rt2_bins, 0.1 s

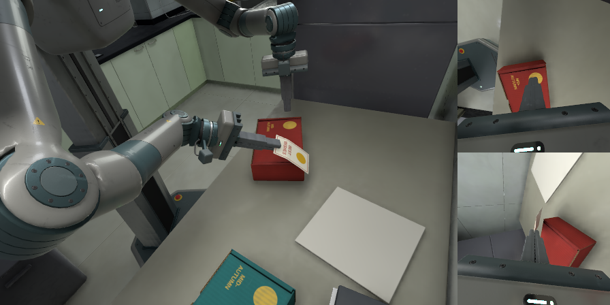R 515 -188 149, 86 23 -46, -49 8 -87, 0. L 561 21 132, 3 -7 -100, 100 -8 3, 0. Base. Camera 524 -706 585, -19 74 -65, 98 10 -18

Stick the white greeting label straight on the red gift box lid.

0 124 145 127 128 125 131 255 128 128 128 128 128 128 255 128 128 128
